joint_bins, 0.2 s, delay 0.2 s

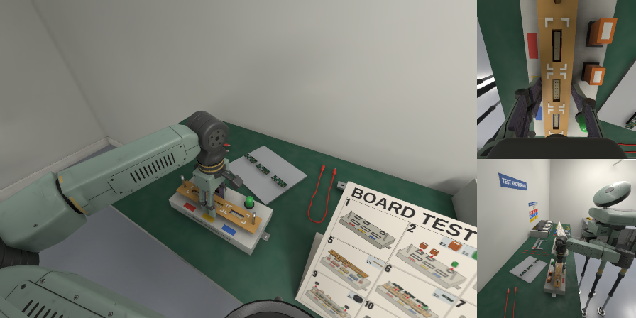R joints -103 101 78 127 74 93 72, 518 226 71, 0 1 -100, 99 -14 0, 54. Torso joints 617. Base. Head 23 41. Camera 234 33 534, 69 29 -66, 39 -92 0

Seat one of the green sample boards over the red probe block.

128 129 126 127 126 129 128 137 128 128 128 128 128 128
